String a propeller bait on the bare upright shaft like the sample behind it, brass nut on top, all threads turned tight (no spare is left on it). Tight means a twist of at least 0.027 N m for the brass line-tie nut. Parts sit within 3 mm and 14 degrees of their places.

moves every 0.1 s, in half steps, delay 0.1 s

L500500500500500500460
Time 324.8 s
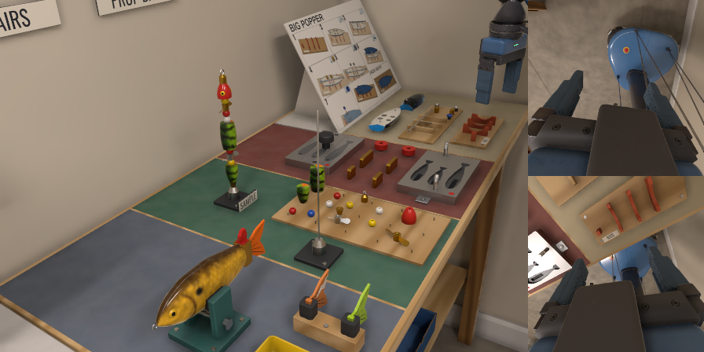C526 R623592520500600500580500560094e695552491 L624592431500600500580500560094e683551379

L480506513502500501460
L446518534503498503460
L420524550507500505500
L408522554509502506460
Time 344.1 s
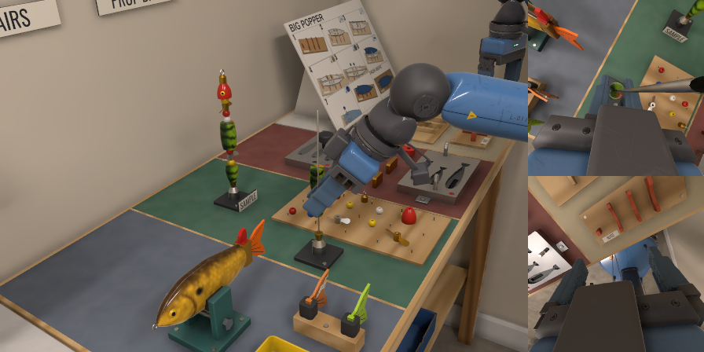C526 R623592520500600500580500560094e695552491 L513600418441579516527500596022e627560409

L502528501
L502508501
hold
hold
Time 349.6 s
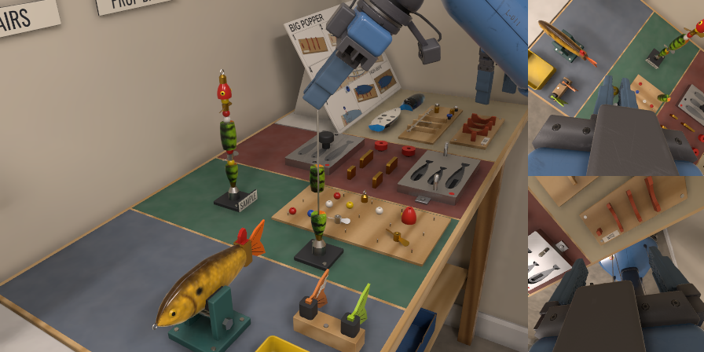C526 R623592520500600500580500560094e695552491 L513554418439579507512500599013e613556411

hold
L498502499
L498502499
L500504500
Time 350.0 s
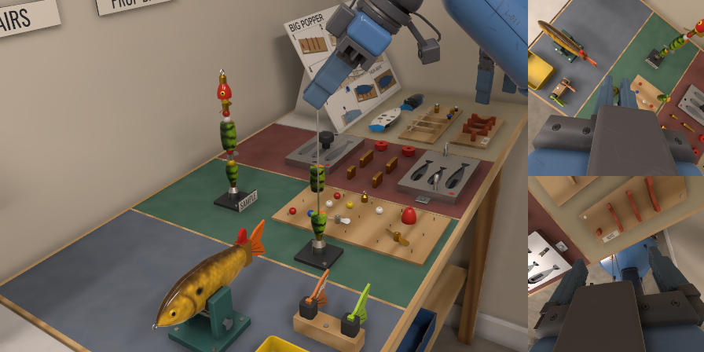C526 R623592520500600500580500560094e695552491 L513554418439579507512500599013e613556411

L502508501
L502508501
L500504500
hold
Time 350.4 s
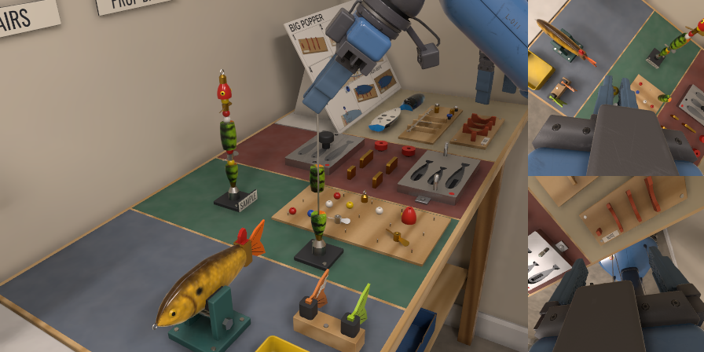C526 R623592520500600500580500560094e695552491 L513555418439579507512500599013e614556411

hold
hold
L500528500
L500560500
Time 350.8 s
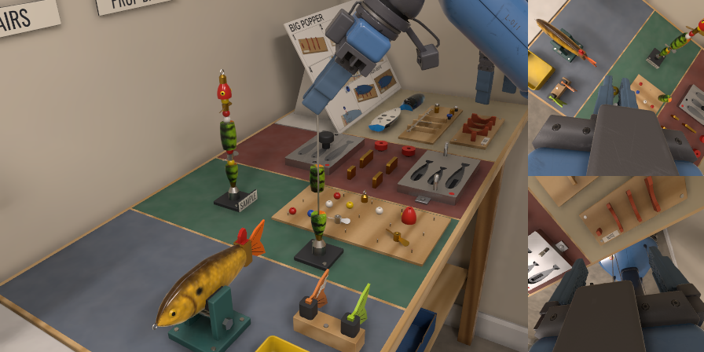C526 R623592520500600500580500560094e695552491 L513556418439579507512500599013e614556411

L500580500
L500586500
L500590500
L503590499
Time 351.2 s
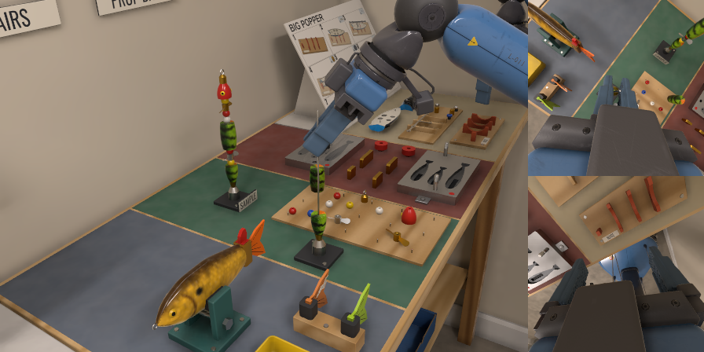C526 R623592520500600500580500560094e695552491 L513577418439579507512500599013e623559410

L503588499
L502580501
L502562501
L500544500500500500510
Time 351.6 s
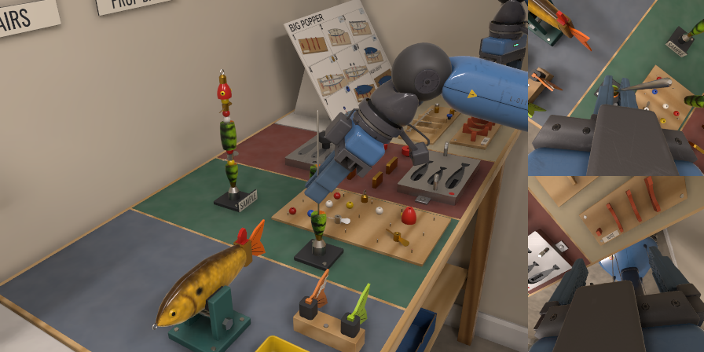C526 R623592520500600500580500560094e695552491 L513593418439579507512500599012e627560410

L501522498
L501506498
hold
hold
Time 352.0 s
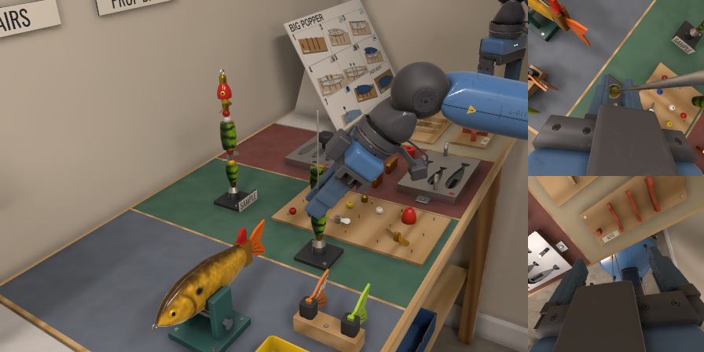C526 R623592520500600500580500560094e695552491 L513597418439579507512500599022e628561410

hold
L533488502
L566482507
L568490523500498500500
L553504540
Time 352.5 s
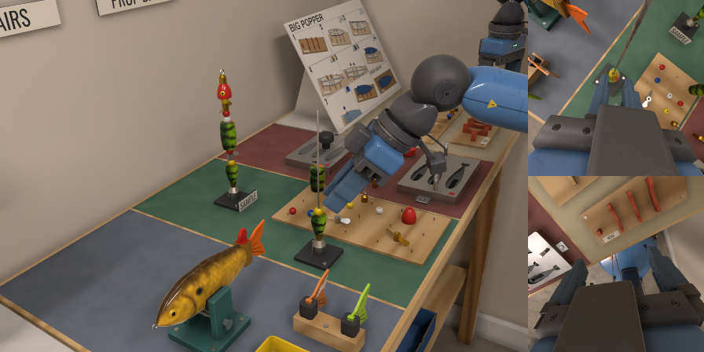C526 R622592520500600500580500560094e694552491 L523595420439579507511500599022e638562410

L527528562500498500500
L503550574500498500500
L486566574500498500500
L478572562
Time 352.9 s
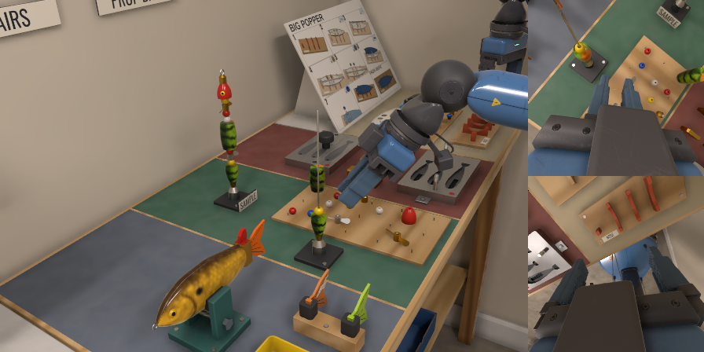C526 R623592520500600500580500560094e695552491 L526604435439579506509500600022e639562412

L485564539
L493546519
R503498499 L498524506
L500506500
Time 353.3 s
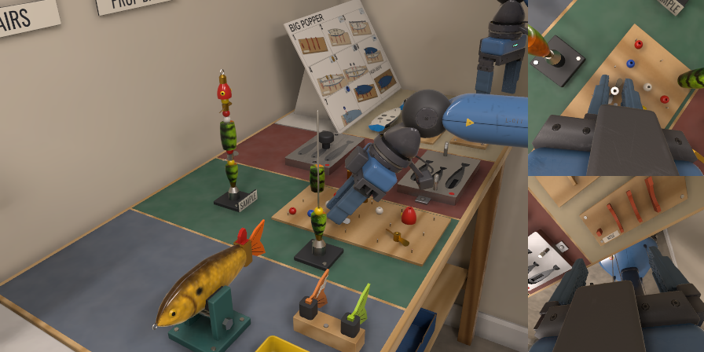C526 R623592520500600500580500560094e694552491 L523615440439579506509500600022e636562413

hold
hold
L498502499
L498502499500498500478
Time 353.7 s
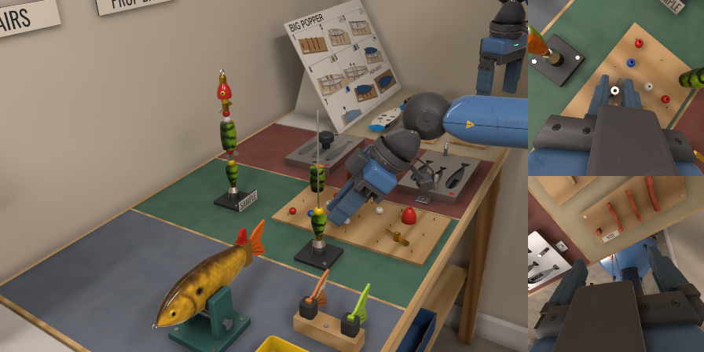C526 R623592520500600500580500560094e695552490 L523616440439579506509500600022e636562413

L500500500
hold
hold
hold
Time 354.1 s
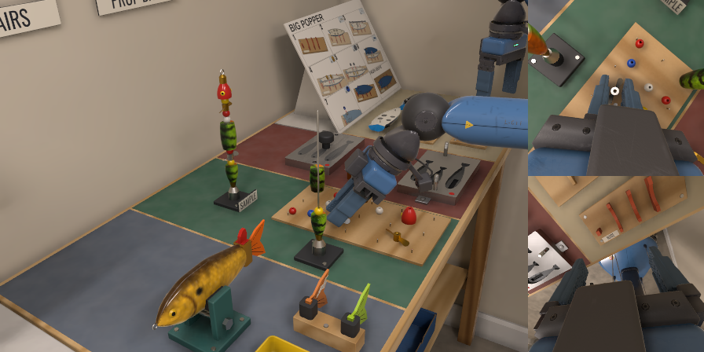C526 R623592520500600500580500560094e695552491 L523616440439579505508500600011e635562413

L500500500
hold
hold
L501462498
L499424497
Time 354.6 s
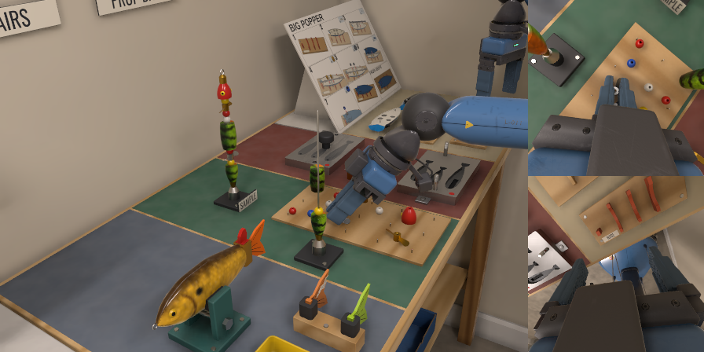C526 R623592520500600500580500560094e695552491 L523613440438579505508500600010e636562413

L498402495
L497394492500502500500
L494390487
L491392484
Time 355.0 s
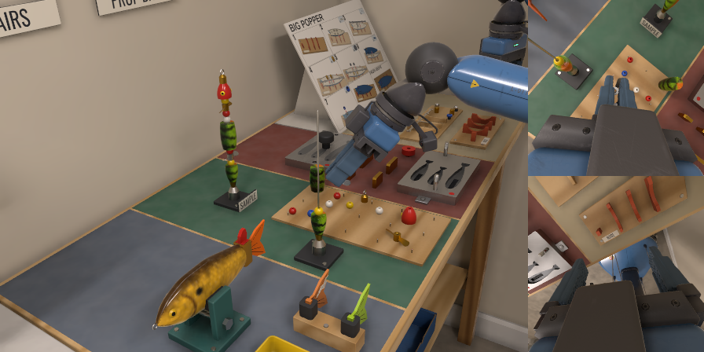C526 R623592520500600500580500560094e695552491 L523590438438579506509500600010e634562413

L491394479
L487394473
L485396468500502500500
L481402460
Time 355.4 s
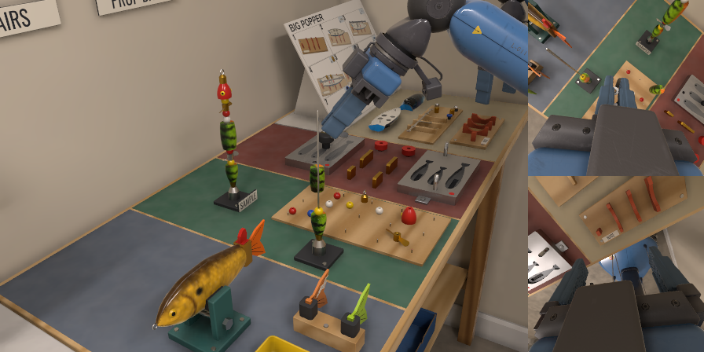C526 R623592520500600500580500560094e695552491 L520567433438579506510500599010e624559414

L477416450
L473436442500502500500
L473468444
L478496453
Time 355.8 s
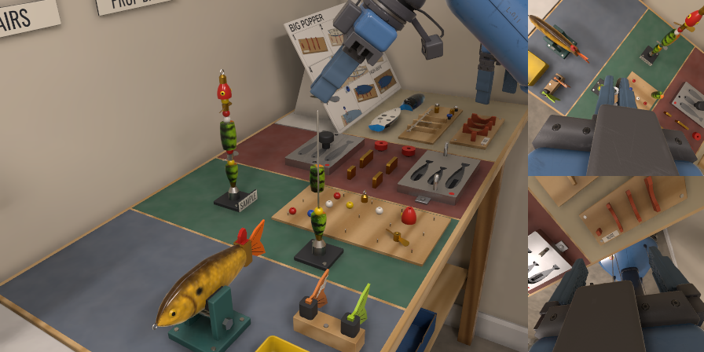C526 R623592520500600500580500560094e695552491 L514553421439579507512500599010e613556412

L488506471
hold
hold
hold
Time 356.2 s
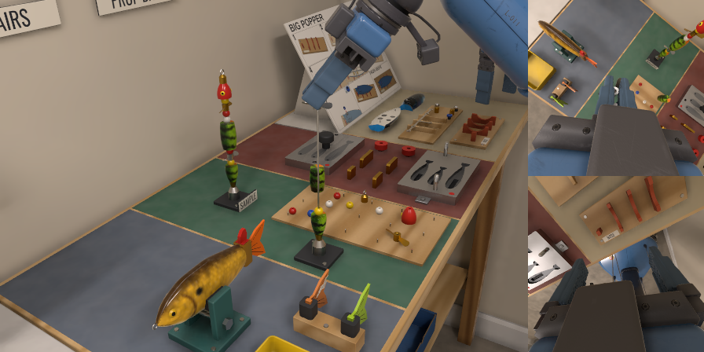C526 R623592520500600500580500560094e695552491 L513554418439579507511500599010e613555411

hold
L500506500
L500512500
hold
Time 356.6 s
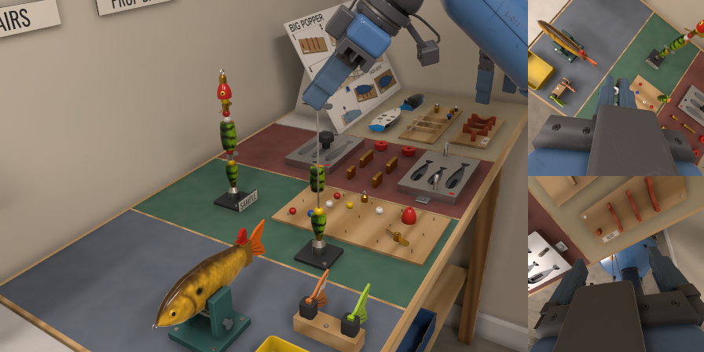C526 R623592520500600500580500560094e695552491 L513555418439579507511500599010e614556411

L502502501
hold
hold
L500510500
L500520500
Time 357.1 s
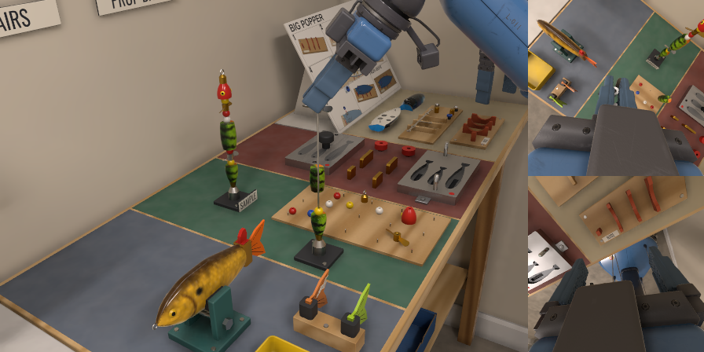C526 R623592520500600500580500560094e695552491 L513556418438578507511500599010e614556411

L500528500
L500536500
L500530500
L500520500
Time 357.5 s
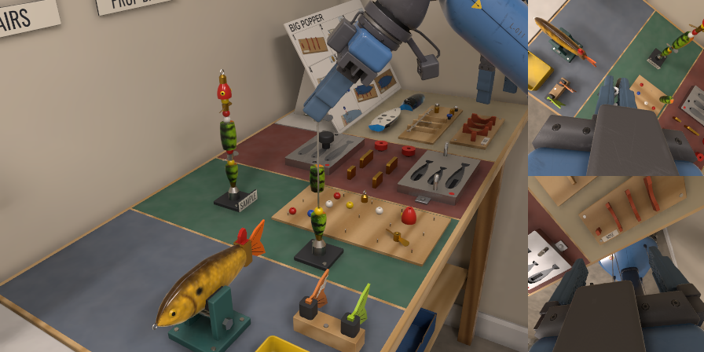C526 R623592520500600500580500560094e695552491 L513559418437578507511500599010e617557411

hold
hold
L500538500
L500566500
